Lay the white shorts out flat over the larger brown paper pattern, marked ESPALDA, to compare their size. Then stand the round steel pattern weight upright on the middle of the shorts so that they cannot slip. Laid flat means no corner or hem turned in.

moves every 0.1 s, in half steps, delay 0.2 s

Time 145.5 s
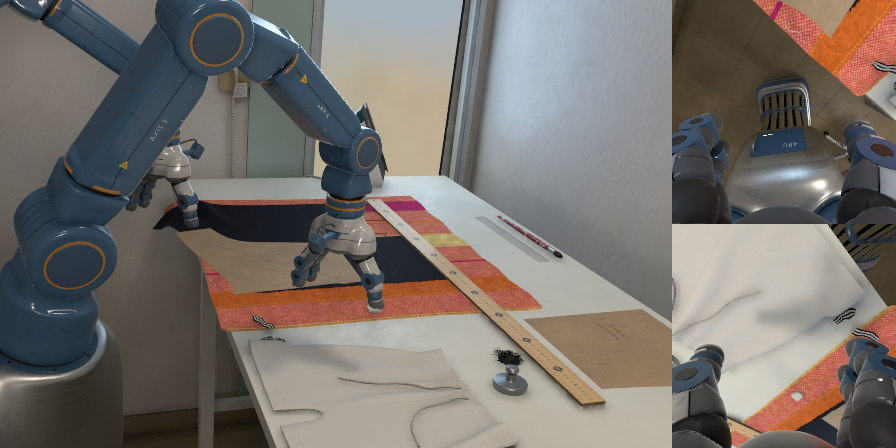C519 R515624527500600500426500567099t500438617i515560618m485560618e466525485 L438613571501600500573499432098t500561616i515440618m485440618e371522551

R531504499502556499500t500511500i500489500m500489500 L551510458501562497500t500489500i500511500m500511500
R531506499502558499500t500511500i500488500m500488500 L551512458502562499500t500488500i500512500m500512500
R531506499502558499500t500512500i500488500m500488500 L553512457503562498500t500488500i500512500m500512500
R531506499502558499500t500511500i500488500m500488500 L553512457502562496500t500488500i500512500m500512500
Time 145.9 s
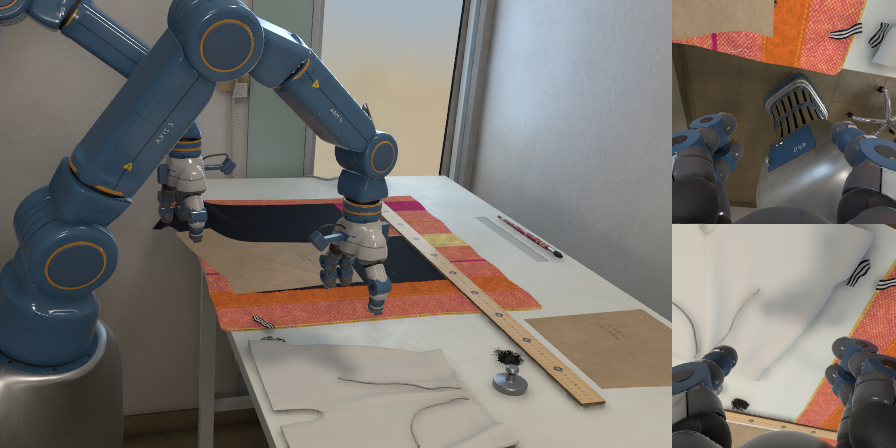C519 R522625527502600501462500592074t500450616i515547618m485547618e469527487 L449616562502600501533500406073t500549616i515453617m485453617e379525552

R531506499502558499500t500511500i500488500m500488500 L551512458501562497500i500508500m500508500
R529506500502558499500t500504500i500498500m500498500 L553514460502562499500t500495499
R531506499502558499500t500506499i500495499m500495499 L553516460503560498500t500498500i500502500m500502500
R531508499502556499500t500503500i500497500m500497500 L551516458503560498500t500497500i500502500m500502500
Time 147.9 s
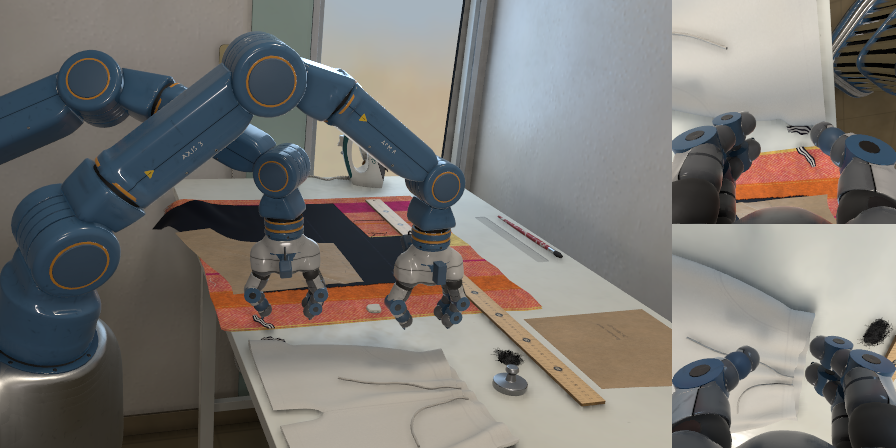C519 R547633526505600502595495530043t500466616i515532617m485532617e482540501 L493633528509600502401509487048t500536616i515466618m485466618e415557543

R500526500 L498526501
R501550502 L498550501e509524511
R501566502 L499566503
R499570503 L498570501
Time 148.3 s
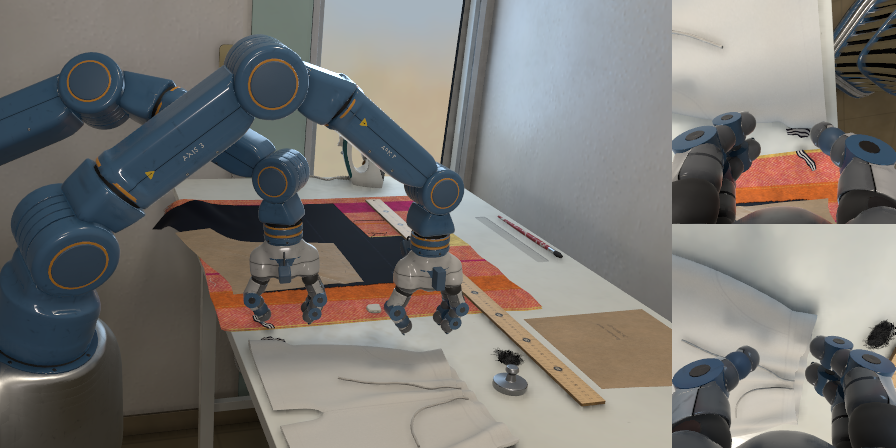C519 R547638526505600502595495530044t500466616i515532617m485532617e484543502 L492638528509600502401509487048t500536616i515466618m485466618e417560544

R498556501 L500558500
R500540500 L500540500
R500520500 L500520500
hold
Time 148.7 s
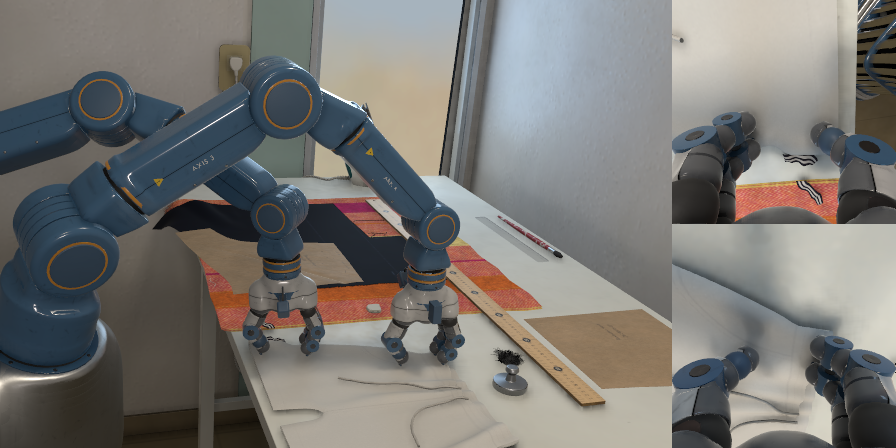C519 R547651527505600502595495530043t500466615i515532617m485532617e488549505 L493650528509600501401509487047t500535616i515466618m485466618e419565544

L500514500
Rt500499501 Lt500502501
R500508500
Rt500501501i500498500m500498500 Lt500499501i500503500m500503500
R499508498t500503501i500496500m500496500 L504512499t500497501i500506500m500506500
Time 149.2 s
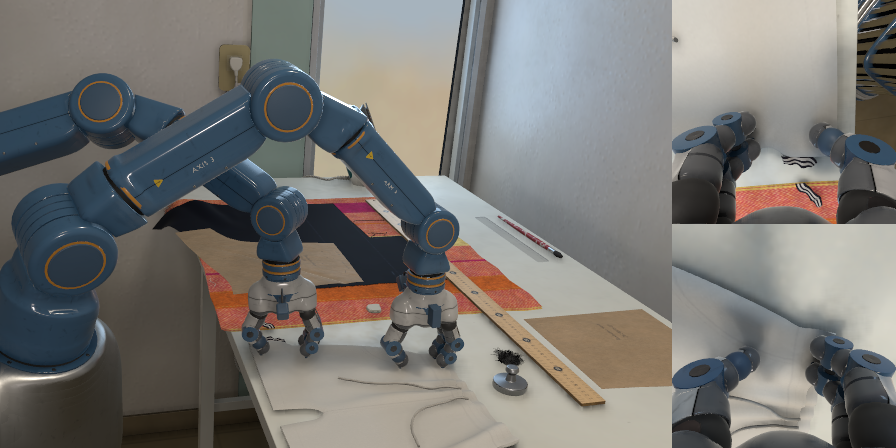C519 R547651527505600502595495530043t500467615i515532617m485532617e488549505 L492650528508600501401508487046t500534615i515466618m485466618e419566544

R496510498t500504500 L508510502t500497501
R494510499t500504500i500496500m500496500 L510510501t500497501i500506500m500506500
R494510499t500503501i500496500m500495500 L512510499t500497501i500506500m500506500
R496508498t500503501i500495500 L512510499t500497501i500506500m500506500
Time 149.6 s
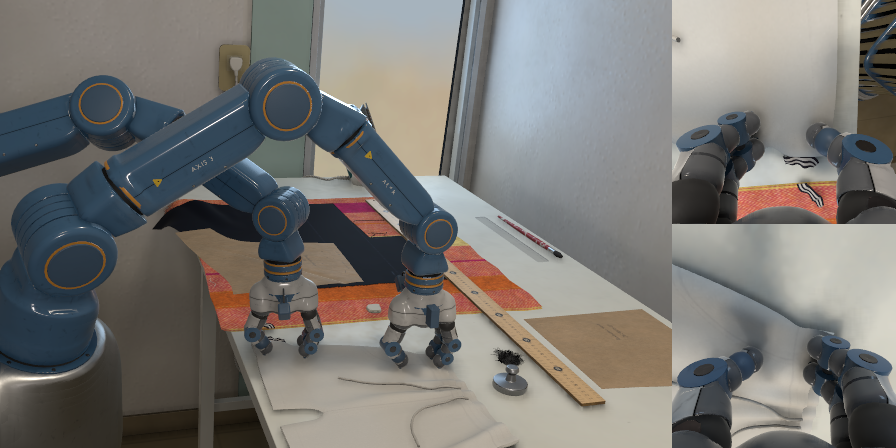C519 R546651526504600502595495530035t500471615i515529617m485529617e487549505 L493650528508600501401508487037t500530615i515471618m485471618e420567544

R496508498t500503501m500495500 L510510501t500497501i500506500m500506500
R493510497t500503501i500495500m500495500 L510510501t500497501i500506500m500506500
R493510497t500503501i500495500m500495500 L510510501t500497501i500506500m500506500
R494510499t500502501i500495500m500495500 L511510498t500497501i500506499m500506499
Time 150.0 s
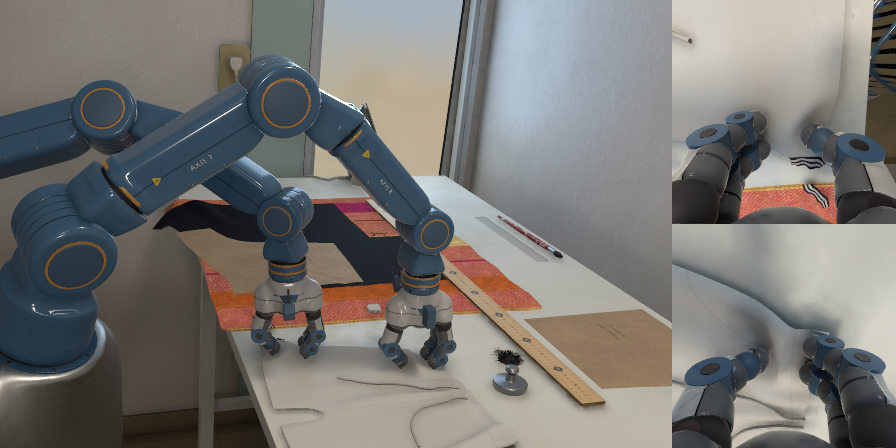C519 R544651526505600502595495530024t500477615i515524617m485524618e487548504 L495650529508600501401508487024t500524615i515478618m485478618e421569543

R494510499t500502501i500495500m500495500 L511510498t500497501i500507499m500507499
R493510497t500502501i500495500m500494500 L510510501t500497501i500506499m500506499
R493510497t500502501i500495500m500494500 L510510501t500498501i500505500m500506500
R493510497t500502502i500495500m500494500 L509508499t500498502i500506503m500506503
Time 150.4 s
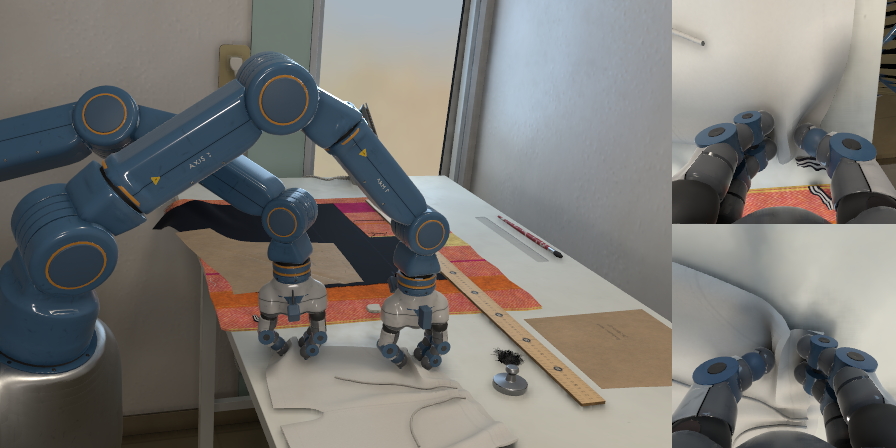C519 R543651525505600502595494530015t500481614i515519617m485519618e486547504 L497651529508600501401509487013t500519614i515484617m485484617e421570542

R491510497t500502501i500495500m500494501 L511508498500502500500t500498502i500506503m500506503
R491510497t500503501i500494502m500493502 L511510498t500498501i500507500m500507500
R493512497t500503501i500493502m500493501 L509512499t500496500
R493512497t500504501i500492501m500498500 Lt500496500i500503498m500504498
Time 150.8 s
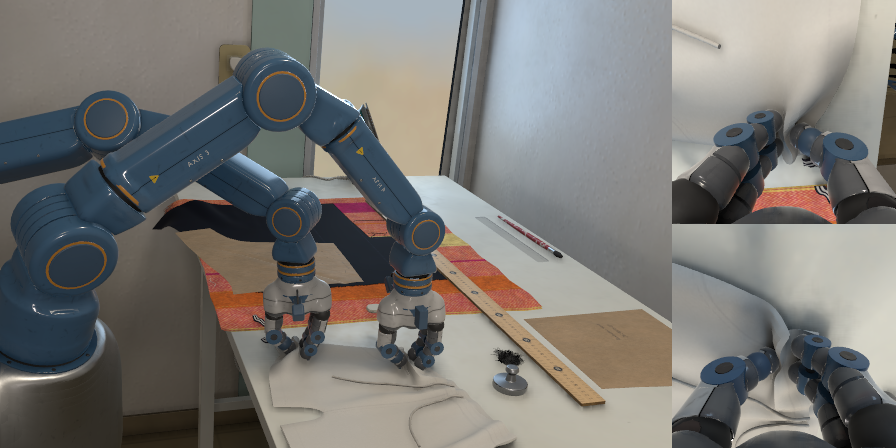C519 R542651525506600502595493530005t500485616i515514619m485512620e485545503 L499650529509600501401509487001t500515615i515492620m485491620e422572541

Rt500505500m500501498 Lt500501501i500503499
Rt500505500i500499500 Li500499500m500503498
Rt500506499 Lt500498499i500501499m500501500
Rt500506500 Lt500495498i500504498m500502499
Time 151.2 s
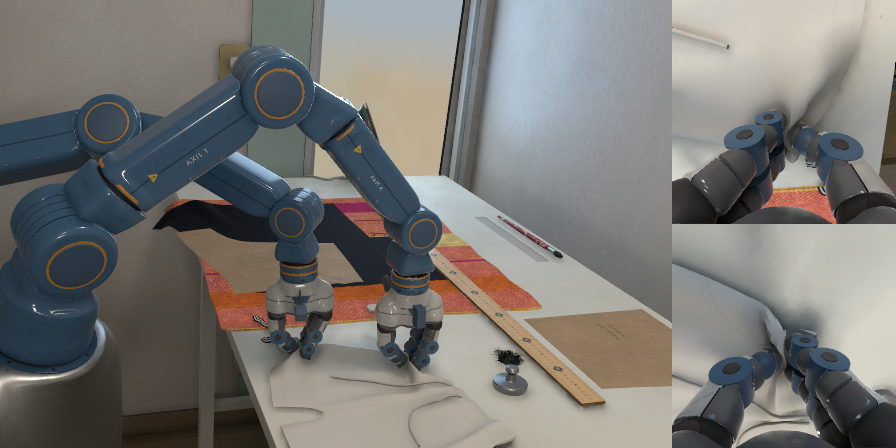C519 R542651525506600503595493530000t500489616i515509620m485512619e485545503 L499650529509600501401509487000t500514616i515493619m485494619e422573541

Rt500506500m500499500 Lt500493497i500507497m500504498
Rt500504498i500496499m500495501 Lt500493496m500505497
Rt500506496i500492497m500491500
Rt500507494i500490496m500490498
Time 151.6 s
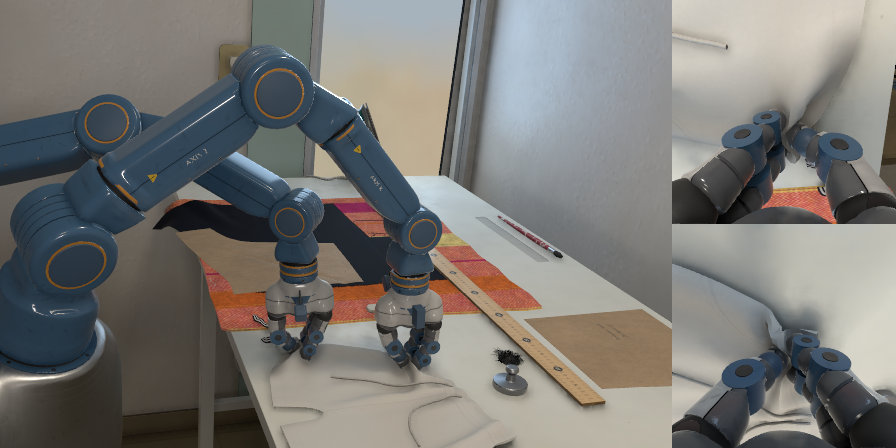C519 R541651525506600503595493530000t500493617i515511621m485513619e485545503 L499650529509600501401509487000t500513615i515494619m485494619e422573541

Rm500492497 L502508499i500506497
R499506498 L502500499500500500500
R498494497m500494497 L502488499t500492496i500506496m500505497
R500474493 L503464493499500498500
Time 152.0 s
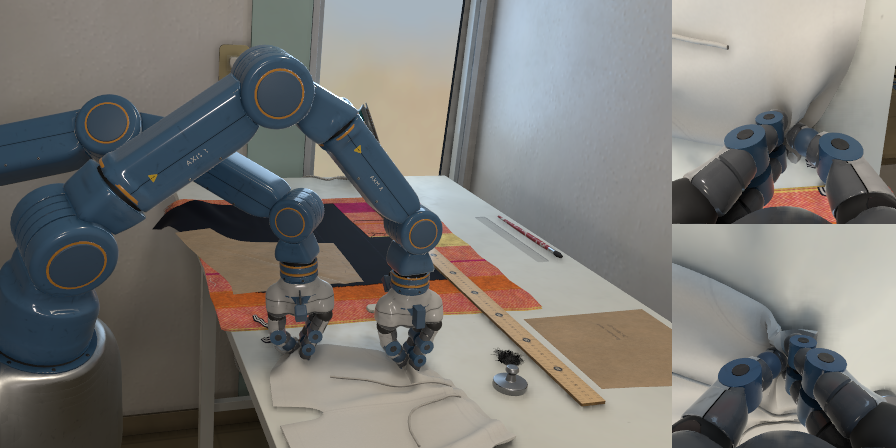C519 R541650525505600502595494530000t500491617i515509620m485508620e485545503 L499650529509600501401509487000t500514615i516495618m485495618e422573541

R501454490 L504442488499500496500i499507496
R501446487 L503434483500500493500
R502450484 L503438483500500493500
R504458485 L503446483498500494500
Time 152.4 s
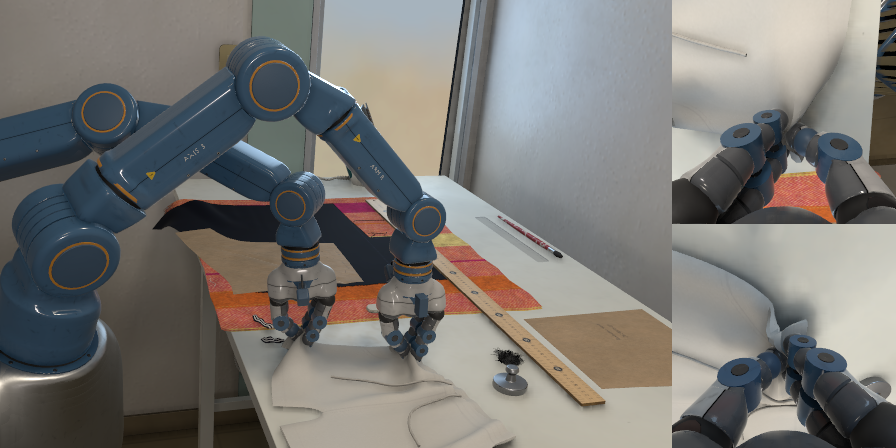C519 R542641522505600502595495530000t500492617i515508620m484508620e482540500 L500638526513599501402513487000t500513616i516495618m484495618e420567540

R503466486 L504456485498500494500
R501474490 L504464488498500494500
R500480493 L503474491499500496500
L501486494
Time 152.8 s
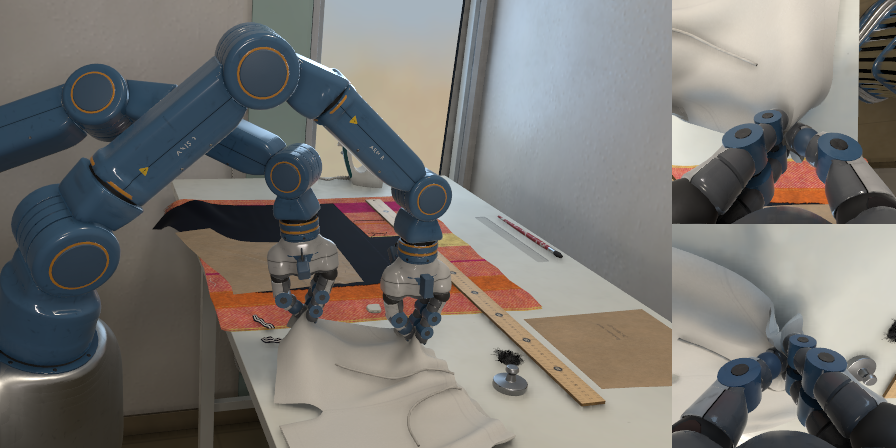C519 R542635520505600502595495530000t500492616i516508620m484508620e479537497 L501630523516599500402516487000t500513616i516495618m484495618e418561539

hold
R500500500
L500500500
hold
R498496501 L499496498
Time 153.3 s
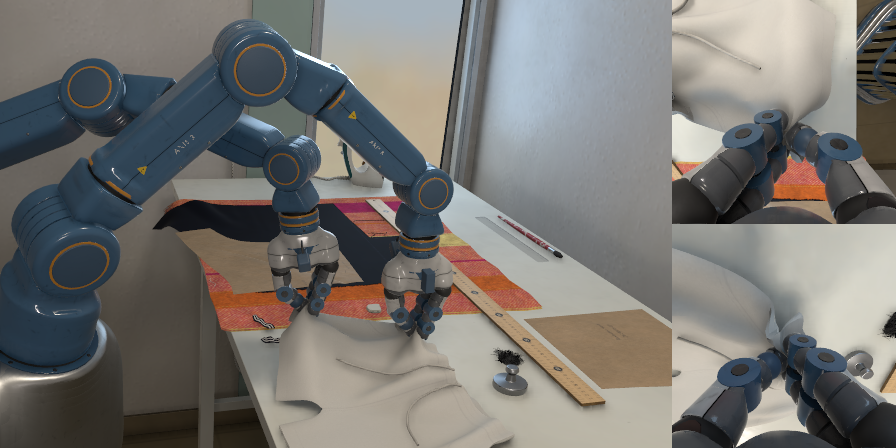C519 R542634520505600502595495530000t500492616i516508620m484508620e479536497 L501628523517598500402517487000t500513616i516495618m484495618e418560539

R497482509509500499500 L499474498500500493500
R492464520518500498500 L501444497500500486500
R488440529525500498500 L499412498500500478500
R487424535532500498500 L498392497499500474500
R488412532532500498500 L499384498499500474500e450438515
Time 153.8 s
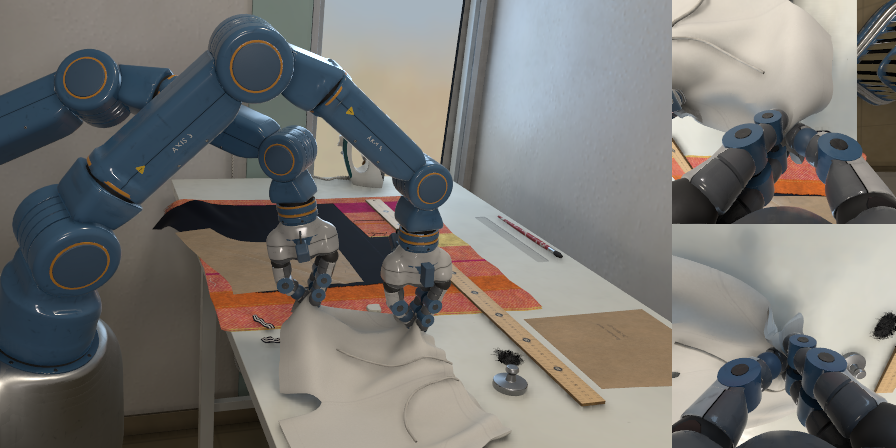C519 R541626524506599514595490529000t500492616i516508620m484508620e475533492 L501617522527596500404527487000t500513616i516495618m484495618e413551540

R490406528529500497500 L499382498499500474500
R492400524527498497500 L499382503499500474500
R492396520524498496500 L498382501500500476500
R494392516519500497500 L498382501500500476500
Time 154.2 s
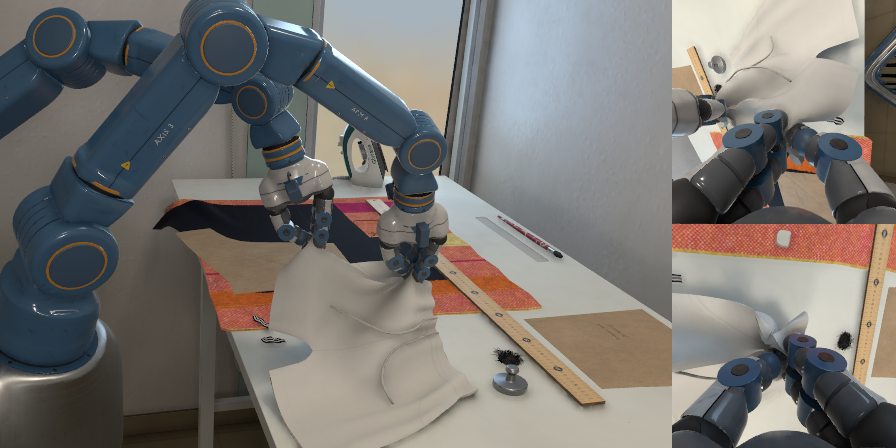C519 R539606530508593535595481526000t500492616i516508620m484508620e467526484 L501591522546589500412545487000t500513615i516495618m484495618e402538542

R496386512518500498500 L498382504500500476500
R496384512517500496500 L497384509500500478500
R494384516517500496500 L496384512501500480500
R491388526513500498500 L493386522504500481500
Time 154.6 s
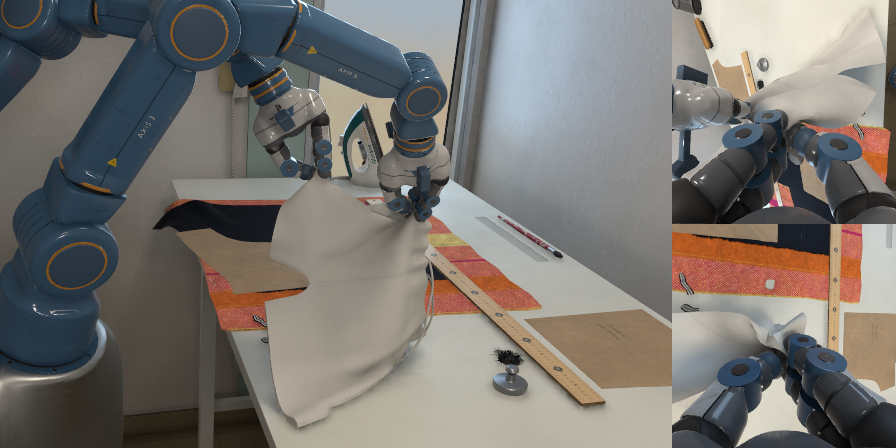C519 R538581533511587548594475523000t500492616i516508620m484508620e460522479 L500565523561579500421560487000t500513615i516495618m484495618e393530542

R488396539512500499500 L488394537505498482500
R479422565509500499500 L477422566509496489500
R468456589506500501500 L468454589512496497500
R460498599 L460498599512496507500
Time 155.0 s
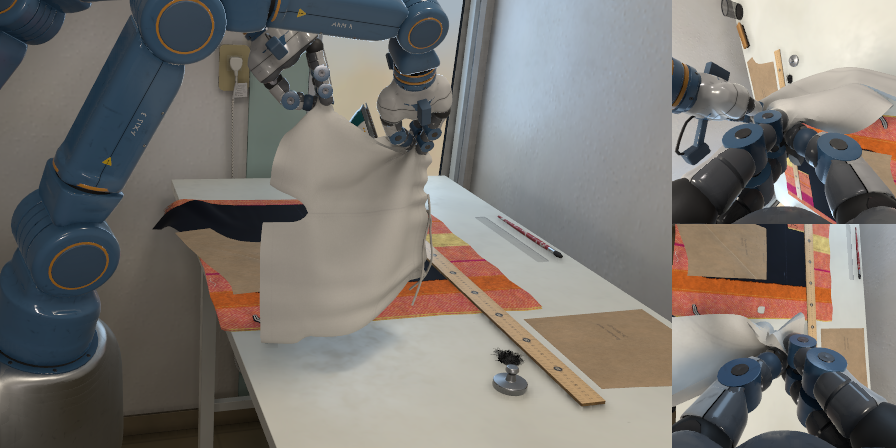C519 R535560540512582555594472521000t500492616i516508620m484508620e458521479 L498545529570572503429570488000t500513615i516495618m484495618e386526543

R458532598 L458532598510494515500
R459552593 L457552594511494517500
R460560587499500498500 L459560590510496515500e470502542
R463564585 L464564589509496511500
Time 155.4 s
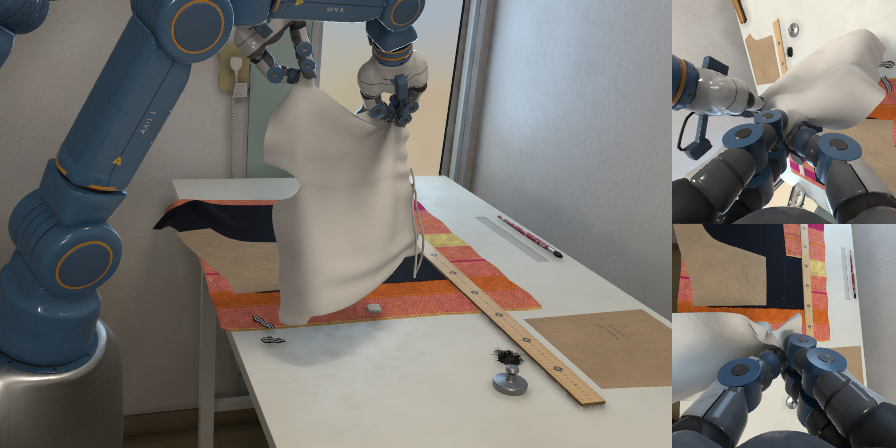C519 R526564564512582556594472521000t500492616i516508620m484508620e459521484 L489548553564576513424565492000t500513615i516495618m484495618e379525550

R467564587 L466564593510496508500
R470564585502500499500 L468566592510496508500
R472564584 L469566591512496507500
R474564583501502497500 L472566591511496505500
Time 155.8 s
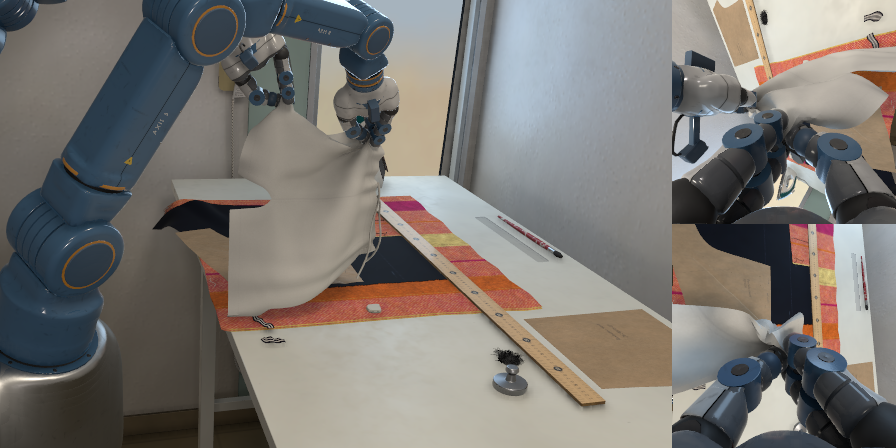C519 R519576581512582556594472521000t500492616i516508620m484508620e463524494 L482560571559579519421560495000t500513615i516495618m484495618e373525558

R474564583 L470566592511496505500
R474564583 L469566591509496506500
R474564580502500499500 L468568589509496506500
R475566577502500496500 L470570588509496506500
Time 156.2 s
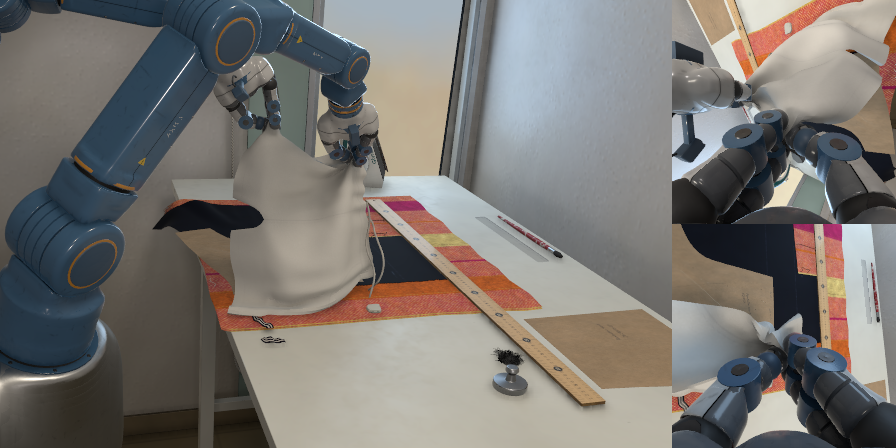C519 R513591600514582555594471520000t500492616i516508620m484508620e466529508 L475575592554579528418557497000t500513615i516495618m484495618e370528565

R475564577 L470568588507496507500
R475564574502502496500 L469570586507496507500
R477566573504502495500 L470572585507496507500
R477566571504500495500 L472574584506496508500
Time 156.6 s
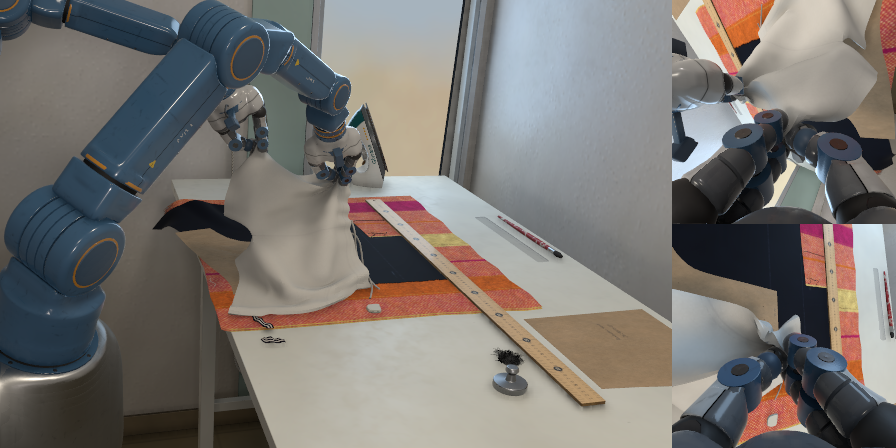C519 R507608619516581556593469519000t500492616i516508620m484508620e466537524 L468593614549580534415553498000t500513615i516495618m484495618e370532572

R478566568504500495500 L475574584504496509500
R479564565506502494500 L478578582502498511500
R479564562507502496500 L481580583501498509500
R480562559506502494500 L484582580501498509500
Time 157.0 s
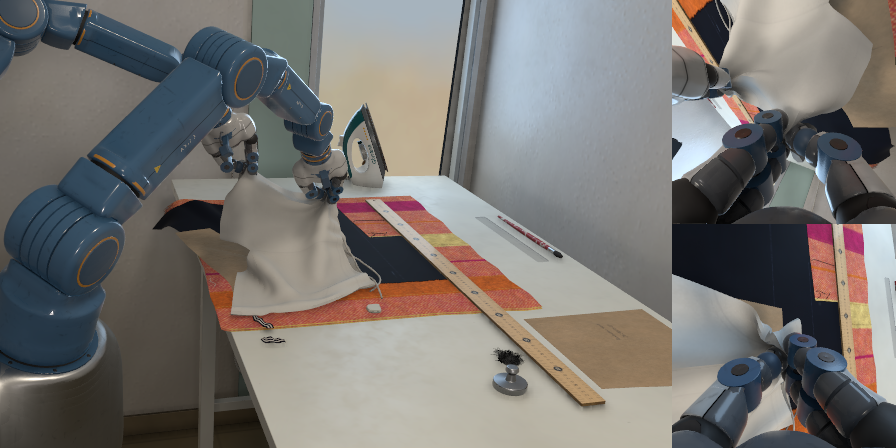C519 R503621633519579558592465518000t500492616i516508620m484508620e464548538 L463608630543582538412547498000t500513615i516495618m484495618e373542580

R482558556506502494500 L490582579499498510500
R482548553501500494500 L494580577498498511500
R485542549498502497500 L495576575498498508500
R485532542496502498500 L499566566499498506500
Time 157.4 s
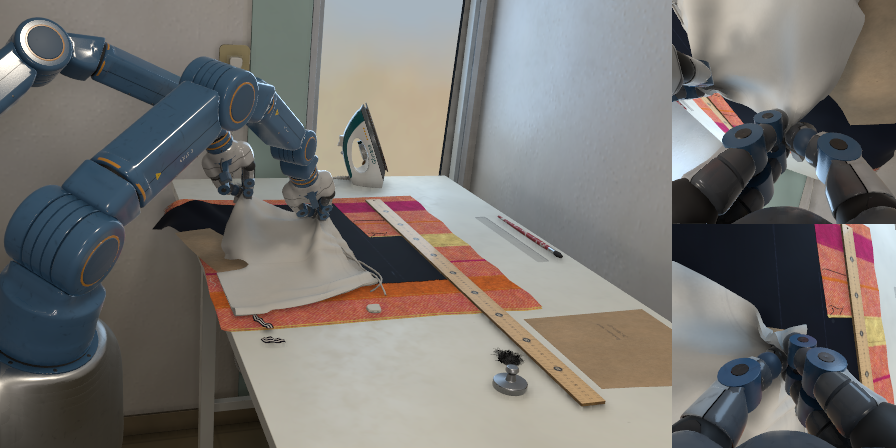C519 R499634646523576560591461516000t500492616i516508620m484508620e459561550 L461626649536585538409540496000t500513615i516495618m484495618e380559590

R488522532495502496500 L501554552499500506500
R493512522496502498500 L502538539499500506500
R494506516497500499500 L502526528
R497502509497500499500 L502514513
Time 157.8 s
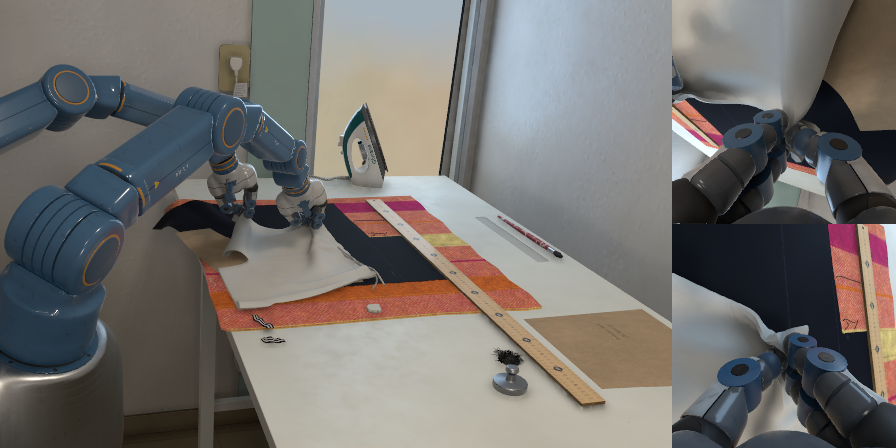C519 R496641655525578557590459516000t500492616i516508620m484508620e455572557 L461640662531588536407535495000t500513615i516495618m484495618e387578594

R498500501
hold
hold
hold
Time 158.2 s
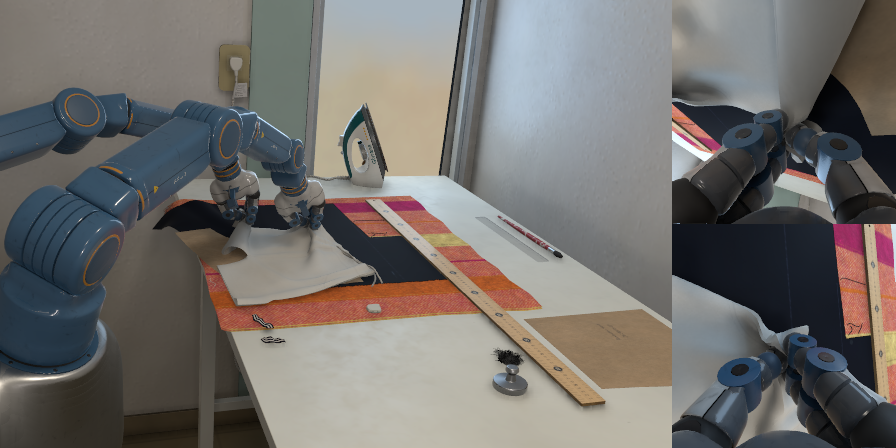C519 R496642657525579556590459517000t500492616i516508620m484508620e454574558 L461643665531588536406535495000t500513615i516495618m484495618e388582594

hold
L478490496
L456484491i499506497
L456486491t500499498i499500500m501499500
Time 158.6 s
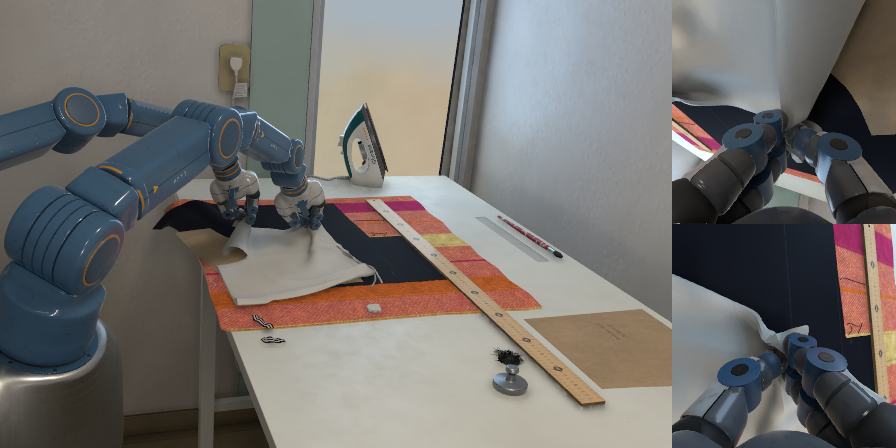C519 R496642657525579556590459517000t500492616i516508620m484508620e454574558 L459642664530588536406535495000t500513615i516495618m484495618e386579594

L469496494498500501500t500509500i499487501m501486501
L476500497t500515500i499478500m501478500
L476500497t500517500i499478499m501478499
L476498497t500511501m500484500
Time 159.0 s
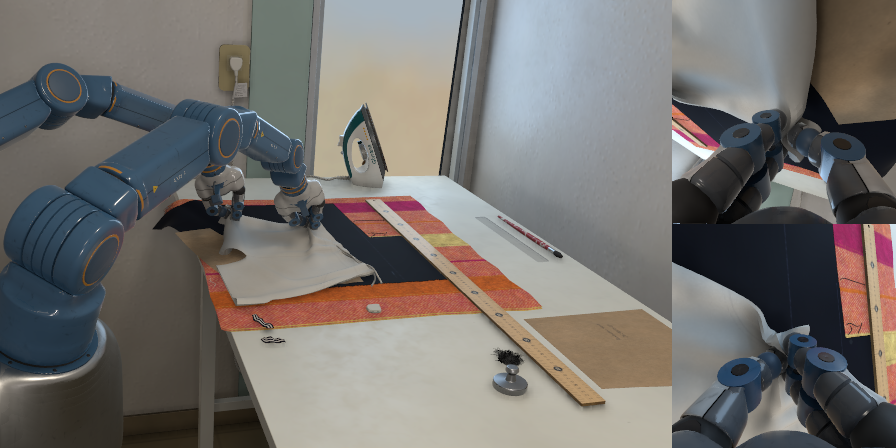C519 R496642657525579556590459517000t500492616i516508620m484508620e454574558 L452641663530588536406534494008t500519615i516489619m484489619e379571596

L479496497i500490499m500490499e479488504
L486486497e483490504
L494476499t500501500
L499472498
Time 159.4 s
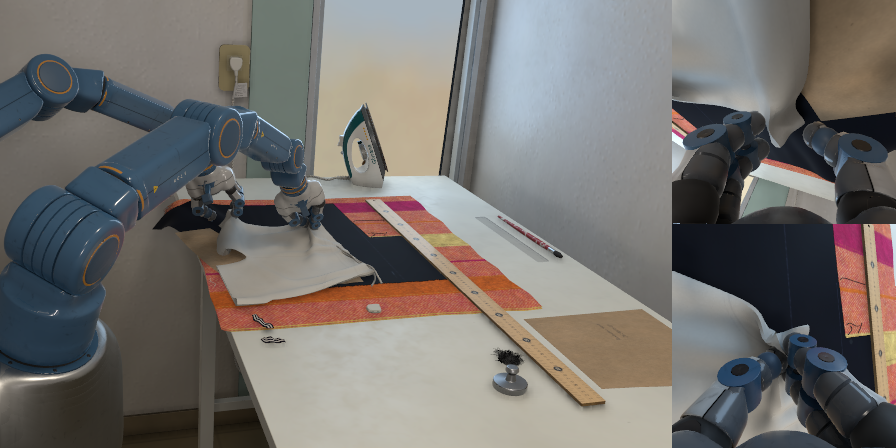C519 R496642657525579556590459517000t500492616i516508620m484508620e454574558 L447639663530588536406534494035t500530616i515473617m485473617e374567597

L502470499
L502482499
hold
hold
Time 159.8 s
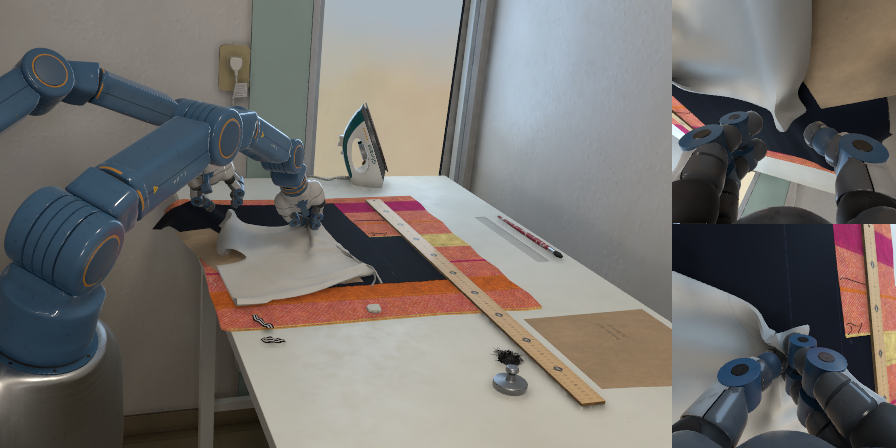C519 R496642657525579556590459517000t500492616i516508620m484508620e454574558 L447635663530588536406534494036t500530616i515472617m485472617e374565596

L513514501503500498500
L527528504507500496500
L538532506507500496500
L542528508505500497500
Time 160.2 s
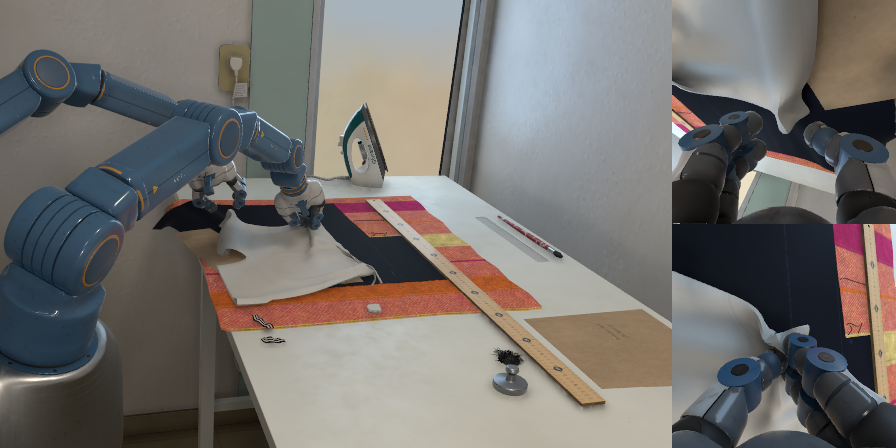C519 R496642657525579556590459517000t500492616i516508620m484508620e454574558 L451639664532587538407536495036t500530616i515472617m485472617e376568596

L543524507
L541524507
L532528505
L521528503
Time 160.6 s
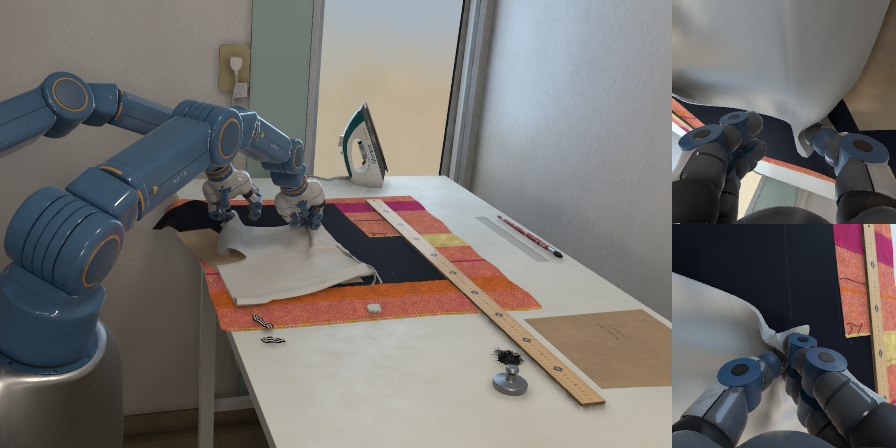C519 R496642657525579556590459517000t500492616i516508620m484508620e454574558 L460645665533586539407537496036t500530616i515472617m485472617e385578595

L508518502
L499506498
L486506497
L473506496
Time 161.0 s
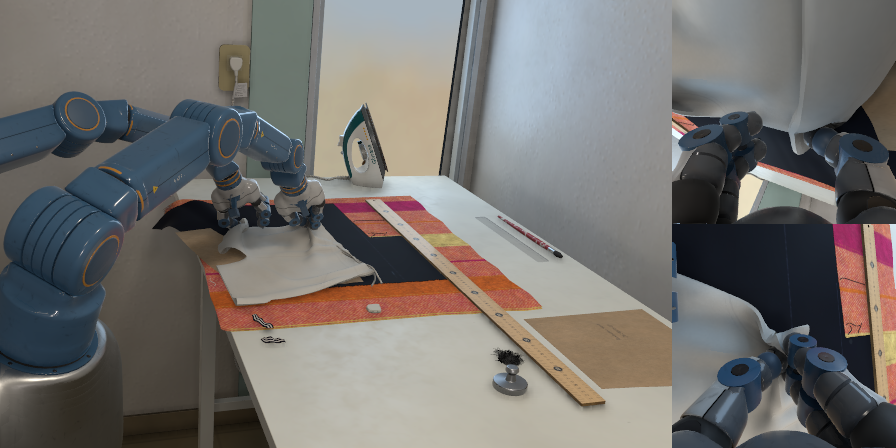C519 R496641656525579556590459517000t500492616i516508620m484508620e454574558 L462647666533586540407537496035t500529615i515472617m485472617e388583594

L463504496t500502501
L459502496
L462502497t500504501
L466500499t500505501
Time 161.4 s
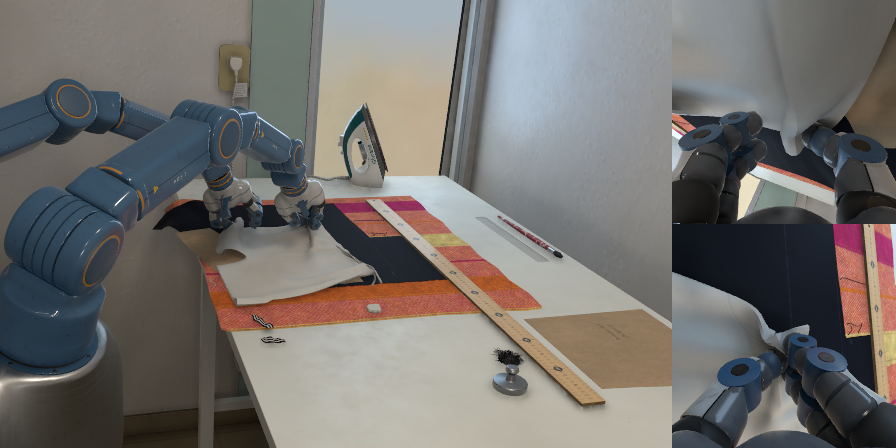C519 R496641656525579556590459517000t500492616i516508620m484508620e454574558 L456647665533586540407537496033t500528615i515472617m485472617e382576596

L477486498t500505502
L490470499
L497456499t500502501
L499452498t500499499
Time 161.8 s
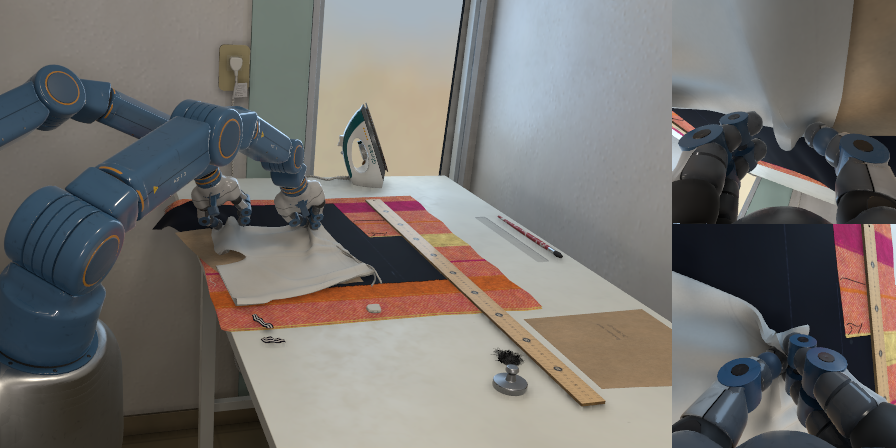C519 R496642657525579556590459517000t500492616i516508620m484508620e454574558 L451644665533586540407537496037t500532617i515472617m485472617e378571597

L499460498t500498499
L501470497
L502484499
hold
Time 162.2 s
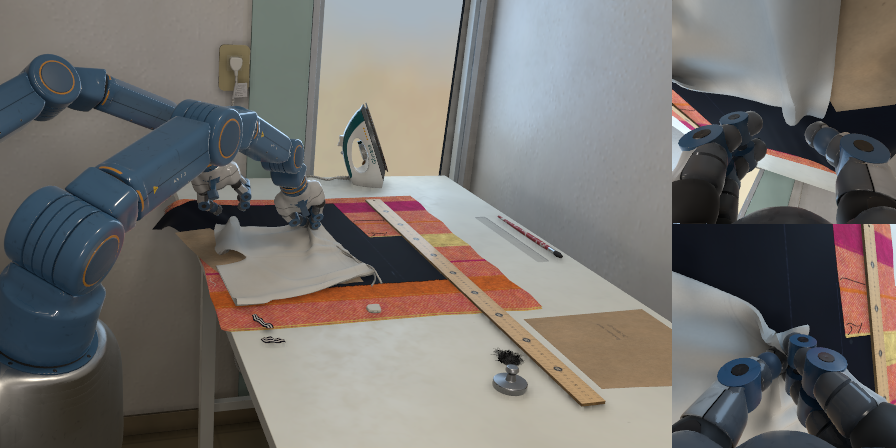C519 R496642657525579556590459517000t500492616i516508620m484508620e454574558 L451636665533586540407537496036t500531616i515472617m485472617e376567596

hold
L499498498
hold
L500500500t500503500i500497500m500497500
L506516501t500507500i500493500m500493500
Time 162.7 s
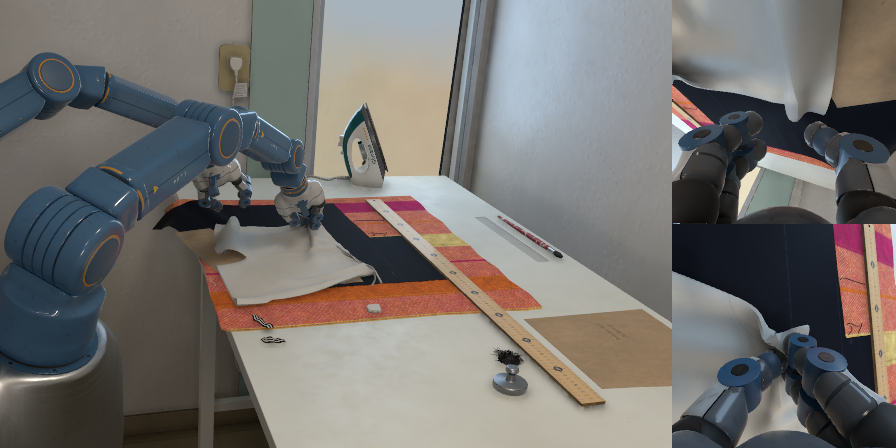C519 R496642657525579556590459517000t500492616i516508620m484508620e454574558 L451635665533586540407537496036t500530616i515472617m485472617e376567595

L511530502t500506500
L515540504
L516542502
L511536502
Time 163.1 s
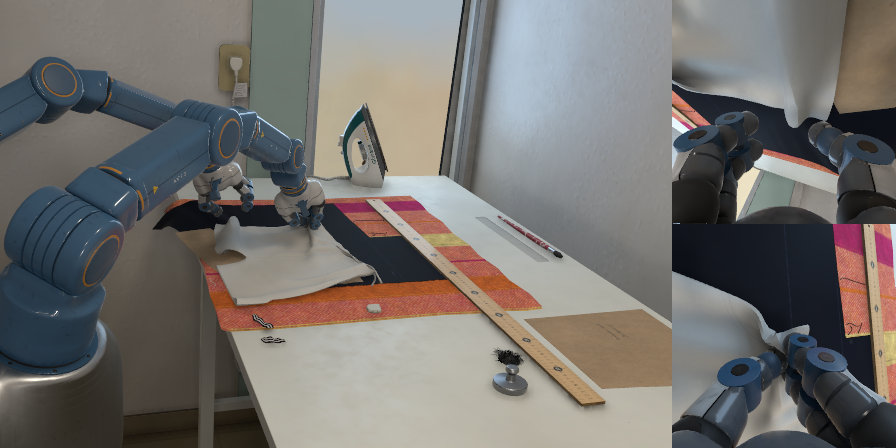C519 R496642657525579556590459517000t500492616i516508620m484508620e454574558 L453641665533586539407537496048t500536616i515466617m485466617e379572596

L506526501
R503500501502500499500 L500514500
R506500501 L497506499
R509502503503500498500 L494506499
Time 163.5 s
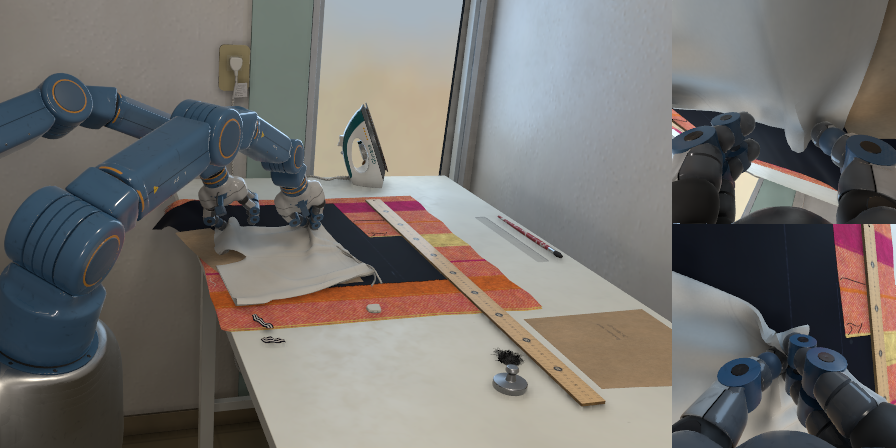C519 R496641656525579556590459516000t500492616i516508620m484508620e454574558 L455647666533586540407537496048t500536616i515465617m485465617e381576596

R512502504505500497500 L489506498t500502501
R514502503505500497500 L484506498t500503501
R517500503507500496500 L483504499t500504501
R518500505507502496500 L483504499t500505501
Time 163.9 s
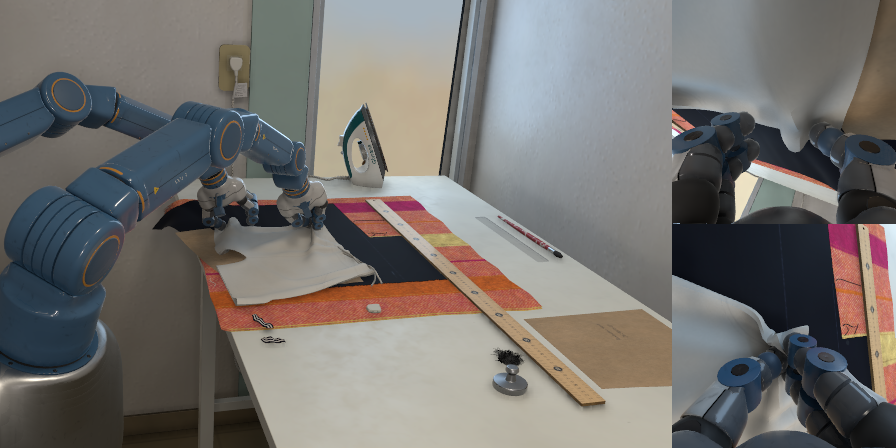C519 R498642657527577558589457515000t500492616i516508620m484508620e455576558 L454647665533586540407537496047t500534615i515465617m485465617e380575596

R516502506505502497500 L484504498t500506501
R509500503503500498500
Lt500507501
hold
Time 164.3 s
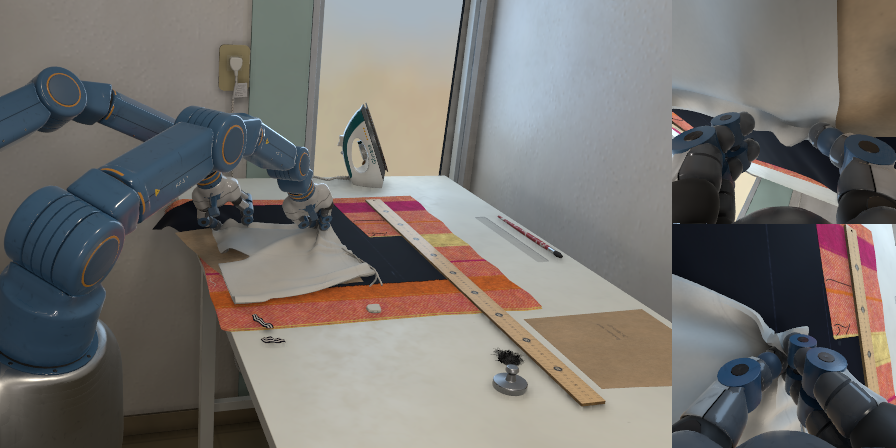C519 R502642658529574561588454513000t500492616i516508620m484508620e456577558 L451647665533586540407538496047t500534615i515465617m485465617e378573597

Lt500507501
Lt500507501
R506500501t500501498i499499499m501500500
R509500503t500487501i499511500m501512500 Lt500507501
R512500504t500479500i499519498m501520498
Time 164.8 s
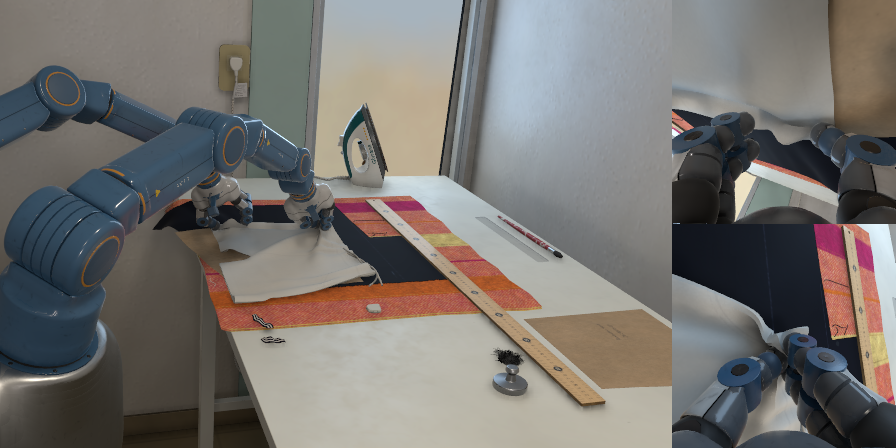C519 R502642658529573561588454513000t500492616i516508620m484508620e457578558 L451647665533586540407538496048t500536615i515465617m485465617e378573597

R512498504t500480500i500519499m501519499 L493500500t500507501
R511498505t500486499i500515500 L489480498
R509498503i500509499m500509499 L484454494497498499500t500506501
R507500500 L468430485494494502500t500501501e462446494
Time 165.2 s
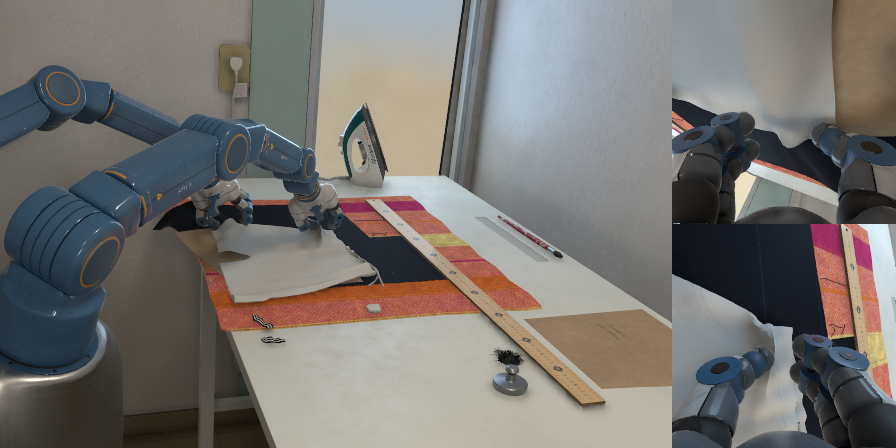C519 R505642659529573561588454513028t500473616i515524618m485524618e458582558 L450645665533586540407537496053t500540616i515465617m485465617e377571597

R502494496t500499500 L450418476492492503500t500496500
R496474486 L434422470491492504500
R492452470 L422434463487490506500t500496499
R497430442497500502500 L416442460487488506500
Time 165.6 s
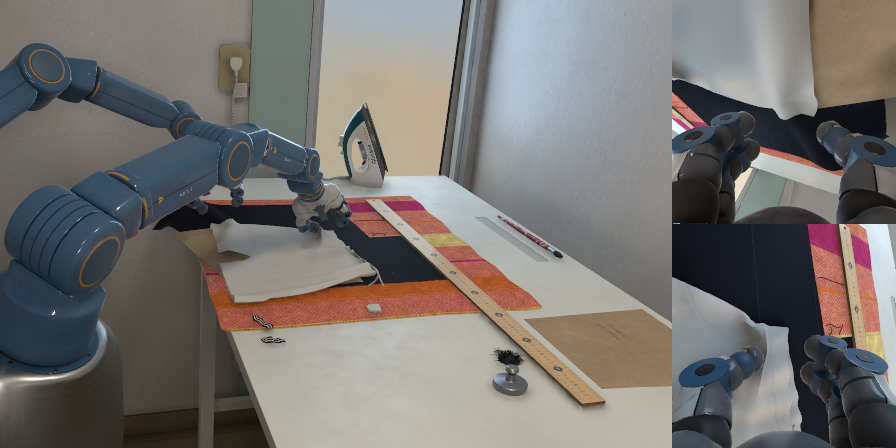C519 R506642659529573561588454513036t500470616i515528617m485528617e459579557 L442631662530588537407536490053t500540617i515465617m485465617e367557594

R506418419495502503500 L413448460487488506500
R520426400491502504500 L411454456486488507500
R532440390487500506500 L408460456486486507500
R546456385486502507500 L408464456487486509500
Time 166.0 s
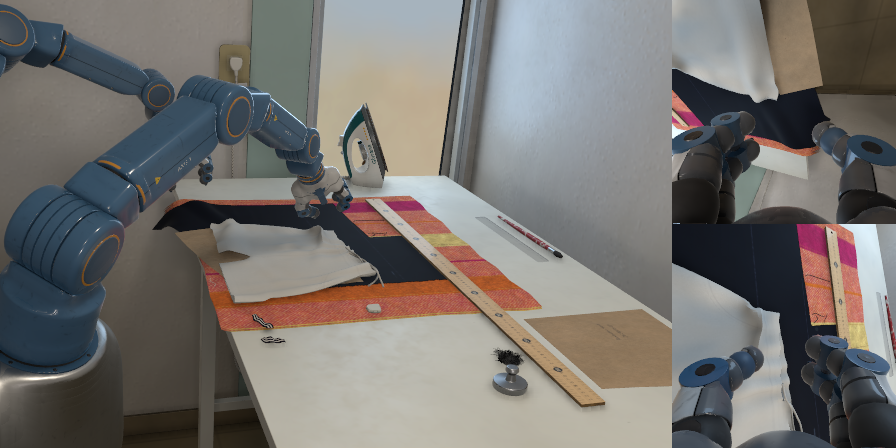C519 R506626645529575559589455513036t500470616i515528617m485528617e460554546 L424619653523592531407530479050t500537616i515465617m485465617e354543588

R553470382486502507500 L408466456487486509500
R559480383484502508500 L406468457487486509500
R560488385484502508500 L409472458487486509500
R564494387484504508500 L419476462488488508500
